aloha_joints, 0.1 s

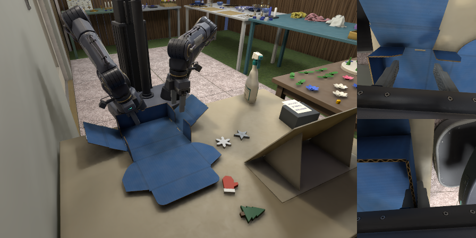R joints -11 1 -18 123 -5 53 -87, 336 -227 647, 5 27 -96, -99 14 -2, 3. L joints -24 47 32 66 -33 86 -42, 460 -89 742, 0 -6 -100, 99 -14 1, 65. Torso joints 166. Base. Camera 1108 -507 1186, -70 45 -55, 56 83 -2
[-0.423, 0.824, 0.551, 1.151, -0.582, 1.508, -0.739, 0.59, -0.200, 0.019, -0.319, 2.142, -0.080, 0.919, -1.517, 0.02, 0.166, 0.000, 0.000, 0.000]

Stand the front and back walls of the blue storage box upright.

[-0.469, 0.942, 0.506, 0.912, -0.636, 1.603, -0.818, 0.80, -0.196, 0.033, -0.323, 2.152, -0.074, 0.897, -1.515, 0.00, 0.166, 0.000, 0.000, 0.000]
